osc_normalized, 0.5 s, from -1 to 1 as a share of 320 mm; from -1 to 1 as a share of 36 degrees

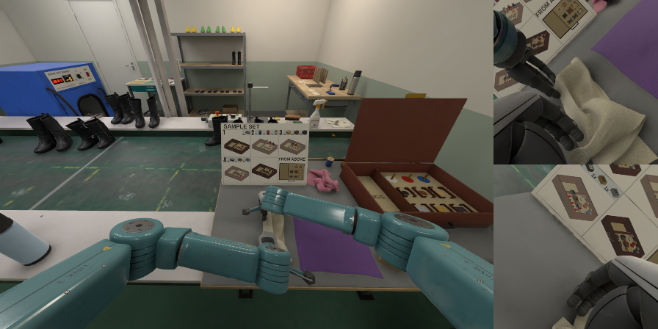R 546 -66 22, 0 0 -100, 100 0 0, 39, tips 15 20 124, 21 74 125, 4 74 125. L 375 -66 22, 0 0 -100, -100 0 0, 43, tips 15 -18 124, 21 -76 125, 4 -76 125. Base. Head 0 37. Camera 132 0 580, 80 0 -60, 0 -100 0

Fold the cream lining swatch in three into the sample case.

[0.011, 0.000, 0.000, 0.000, 0.000, 0.000, 0.06, 0.003, -0.006, 0.000, 0.000, 0.010, 0.000, 0.000, 0.003, 0.000, -0.012, -0.001, 0.000, 0.000, 0.000, 0.000, -0.03, 0.000, 0.006, 0.000, 0.000, -0.007, 0.000, 0.000, -0.007, 0.000, 0.000, 0.000, 0.000, 0.000, 0.000]
